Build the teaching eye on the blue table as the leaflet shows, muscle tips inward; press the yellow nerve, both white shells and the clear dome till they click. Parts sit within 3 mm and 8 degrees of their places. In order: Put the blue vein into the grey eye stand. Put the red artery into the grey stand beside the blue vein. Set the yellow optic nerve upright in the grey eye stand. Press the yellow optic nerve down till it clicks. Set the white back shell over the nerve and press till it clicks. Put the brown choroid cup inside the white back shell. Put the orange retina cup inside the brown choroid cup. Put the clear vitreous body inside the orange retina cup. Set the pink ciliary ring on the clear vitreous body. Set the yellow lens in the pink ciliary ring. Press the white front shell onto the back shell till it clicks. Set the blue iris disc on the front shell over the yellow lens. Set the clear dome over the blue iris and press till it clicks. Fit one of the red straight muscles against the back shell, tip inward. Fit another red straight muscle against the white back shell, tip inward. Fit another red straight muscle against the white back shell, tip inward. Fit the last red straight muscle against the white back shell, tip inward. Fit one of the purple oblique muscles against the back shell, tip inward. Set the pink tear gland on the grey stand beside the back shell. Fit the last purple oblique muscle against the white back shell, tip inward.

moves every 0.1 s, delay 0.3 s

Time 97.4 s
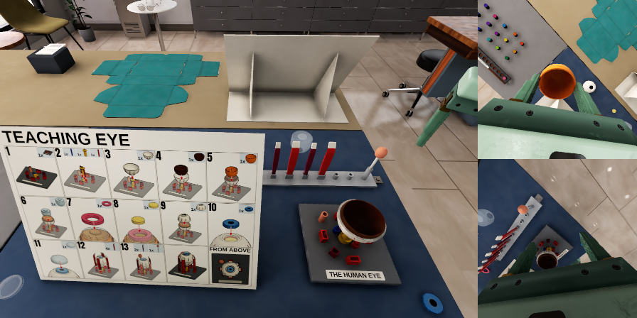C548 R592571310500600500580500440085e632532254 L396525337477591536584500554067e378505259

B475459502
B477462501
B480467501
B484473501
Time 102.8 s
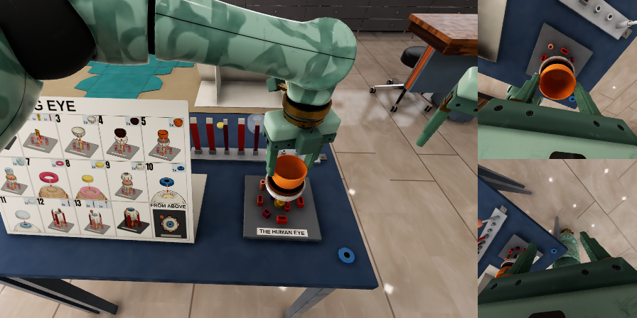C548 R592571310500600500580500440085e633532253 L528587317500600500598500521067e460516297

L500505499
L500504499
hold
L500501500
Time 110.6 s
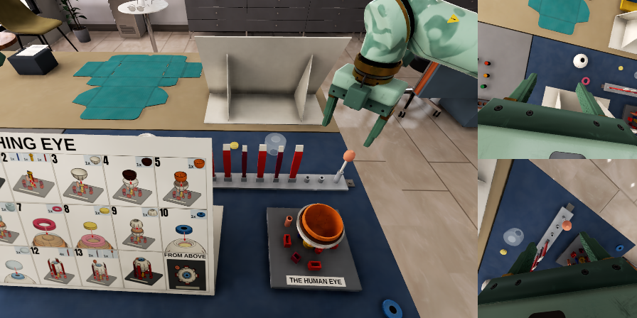C548 R555584340500600499569499427085e604537288 L397540336500591542600501497077e371522253

R462520531501505500500
R464520529502504500500
R468519525502503500500
R479517517501502500500
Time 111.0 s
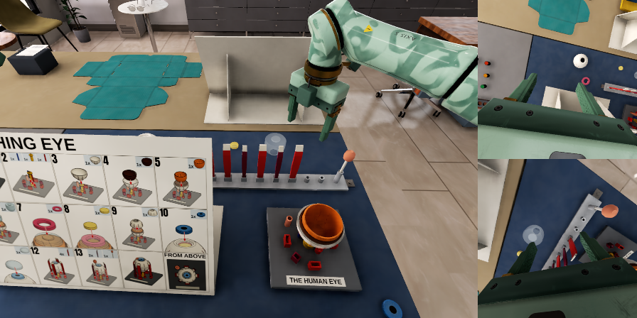C548 R541591352500600499563499422085e589539295 L397540336500591542600501497077e371522253

R491515509
R498510504
R499505501
hold
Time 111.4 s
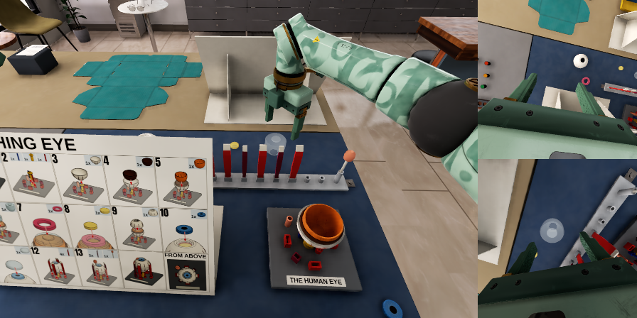C548 R530600361500600499560499420085e568543299 L397540336501591542600501497077e371522253

hold
hold
hold
hold
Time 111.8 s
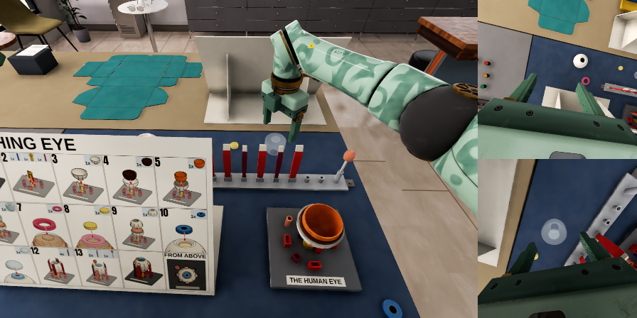C548 R529602361500600500560500420085e566545299 L397540336501591542600501497077e371522253

R500508503
R499517505501500500500
R499521504
R500518503
R500514501
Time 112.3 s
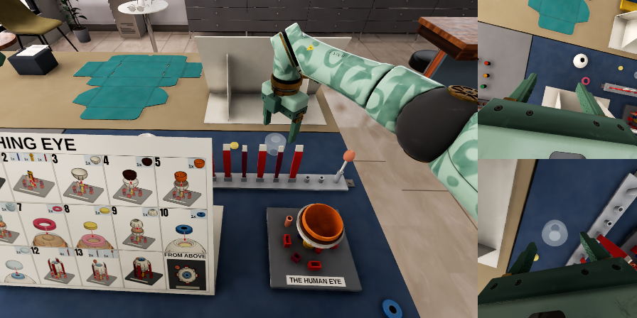C548 R529604362500600500560500420085e565545299 L397540336501591542600501497077e371522253

R500509500
R500506499
R500503500
R500501500
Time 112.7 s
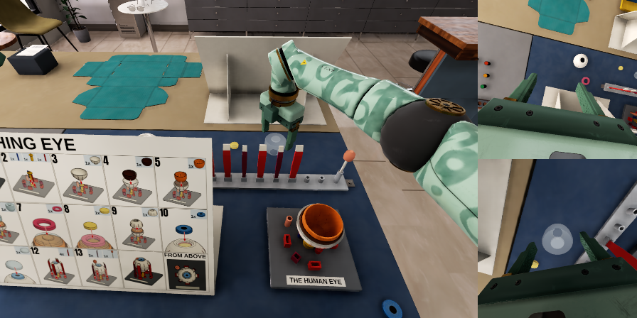C548 R529612363500600500560500420085e561549299 L397540336501591542600501497077e371522253

hold
hold
hold
R500499500500500500470
hold
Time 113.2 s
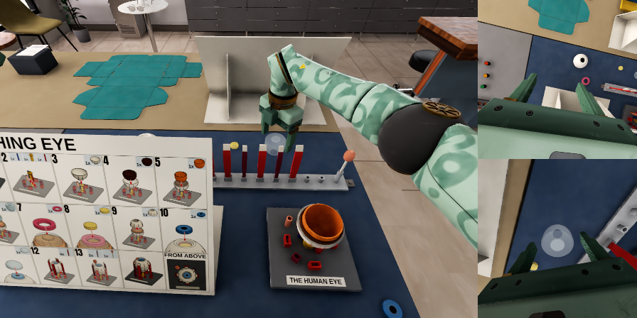C548 R528613363500600500560500420085e561550299 L397540336501591542600501497077e371522253

R500499499
hold
hold
R500499500500500500494
hold
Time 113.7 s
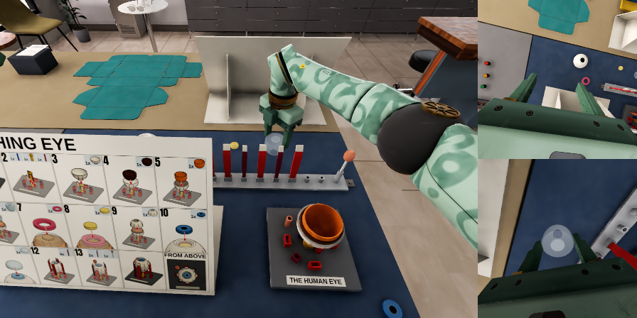C548 R528613363500600500560500420060e561550299 L397540336501591542600501497077e371522253

hold
R500494499
R500484499
R501472498e508489501
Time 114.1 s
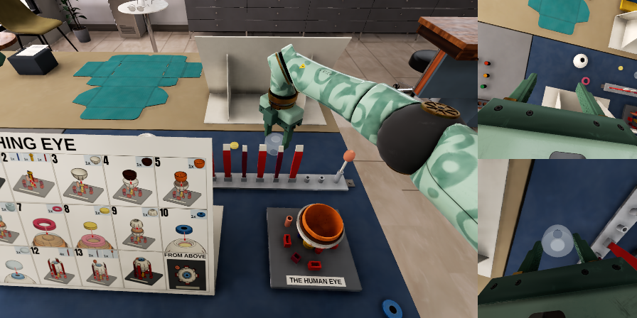C548 R528613363500600500559500420060e560550299 L397540336501591542600501497077e371522253

R501462495500501500500
R501455491
R502452485499502500500
R503452477499502501500
